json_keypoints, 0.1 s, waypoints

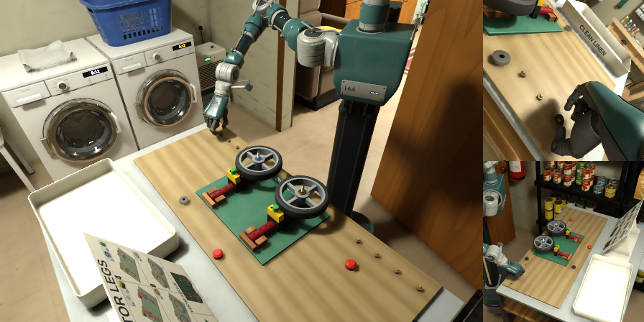R 230 -454 26, 0 0 -100, 100 -4 0, 16, tips 17 25 106, 17 69 108, 7 43 74, -10 40 66, -22 39 59. Base. Camera 1060 118 703, -67 -39 -64, -47 88 -5
{"arm": {"points": [229.6, -453.9, 146.1, 211.8, -453.1, 26.1, 248.0, -454.7, 26.2], "thumb": [16.9, 24.9, 106.4], "index": [17.4, 68.9, 107.6], "middle": [6.5, 43.2, 73.8], "ring": [-9.8, 40.4, 65.7], "little": [-21.7, 38.7, 59.1]}, "base": [0.0, 0.0, 0.000]}

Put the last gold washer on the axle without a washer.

{"arm": {"points": [230.7, -454.5, 134.8, 215.4, -454.1, 14.8, 247.0, -455.2, 14.9], "thumb": [16.9, 27.1, 106.4], "index": [17.5, 62.5, 107.6], "middle": [6.5, 43.6, 73.8], "ring": [-9.8, 40.5, 65.6], "little": [-21.5, 38.7, 59.2]}, "base": [-0.3, -0.6, 0.000]}
